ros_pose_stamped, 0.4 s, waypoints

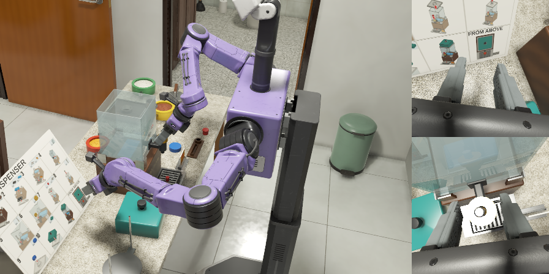R 368 66 232, 54 -4 -84, -7 -100 0, 54. L 531 315 157, 64 -30 -71, -42 -91 1, 40. Base. Camera -56 1389 1206, 16 -80 -57, -97 -23 5
right_pose: {position: {x: 0.3675, y: 0.0665, z: 0.2318}, orientation: {x: 0.959, y: -0.033, z: 0.283, w: 0.009}}
right_gripper: {position: 0.0535}
left_pose: {position: {x: 0.5312, y: 0.3149, z: 0.1572}, orientation: {x: 0.902, y: -0.199, z: 0.374, w: 0.085}}
left_gripper: {position: 0.0400}
base: {forward: 0.0000, left: 0.0000, turn_left: 0.000}

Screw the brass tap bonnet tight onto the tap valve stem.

right_pose: {position: {x: 0.3670, y: 0.0669, z: 0.2314}, orientation: {x: 0.855, y: 0.436, z: 0.249, w: -0.131}}
left_pose: {position: {x: 0.5315, y: 0.3148, z: 0.1570}, orientation: {x: 0.902, y: -0.199, z: 0.374, w: 0.085}}
